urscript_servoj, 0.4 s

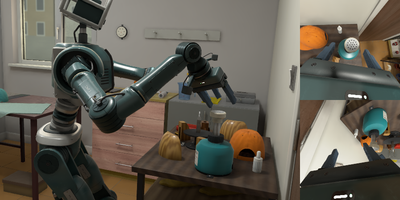R joints 48 60 -15 100 -106 86 -28, 540 -372 1112, 62 26 -74, -66 69 -31, 78. L joints 78 -12 -54 66 -137 85 23, 568 -165 1092, 47 -36 -80, -63 -78 -2, 88. Torso joints 403. Base. Camera 250 -1329 1284, 6 98 -18, 100 -5 5
servoj([0.8372, 1.0454, -0.2597, 1.7538, -1.8461, 1.5079, -0.4964]) # right
rq_move(74) # right
servoj([1.3560, -0.2067, -0.9387, 1.1539, -2.3858, 1.4919, 0.4060]) # left
rq_move(51) # left
set_torso([0.403])
set_base([0.000, 0.000, 0.0000])

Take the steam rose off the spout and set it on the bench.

servoj([1.0660, 0.9192, -0.5218, 1.6417, -2.1441, 1.6916, -0.4262]) # right
servoj([1.4339, -0.2755, -1.0008, 0.9687, -2.3013, 1.4302, 0.3966]) # left
set_torso([0.404])
